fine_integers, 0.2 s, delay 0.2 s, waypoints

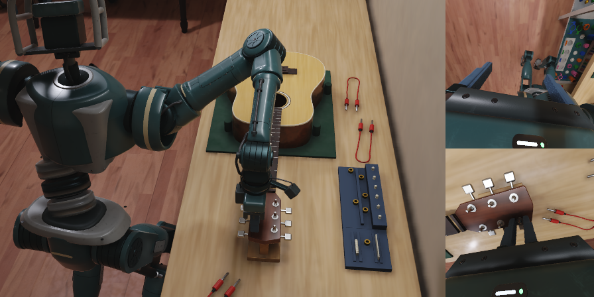R -138 -517 114, 0 0 -100, -99 -17 0, 16. L 308 281 344, 0 0 -100, 0 -100 0, 110. Base. Camera -1027 -720 1119, 73 23 -65, 28 -96 -2
-13754,-51747,11416,23978,-20273,-58,1564,30764,28090,34388,31413,6,4,11000,0,0,0

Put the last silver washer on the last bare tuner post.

-13754,-51747,10616,23909,-20338,-119,1443,30765,28092,34386,31416,11,3,11000,5,-17,4
